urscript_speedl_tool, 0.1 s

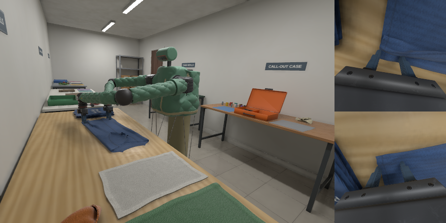R -539 447 1446, 0 100 0, 66 0 -75, 52. L -704 447 1306, 0 100 0, 66 0 -75, 51. Base. Camera 1264, 1 24 97, 100 -6 0

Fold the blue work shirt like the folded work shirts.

speedl(in_tool([0.002, 0.014, 0.000, 0.03, -0.05, 0.00]), a=5) # right
rq_move(158) # right
speedl(in_tool([-0.006, 0.007, 0.001, 0.00, 0.00, 0.00]), a=5) # left
rq_move(160) # left
set_base([0.000, 0.000, 0.00])
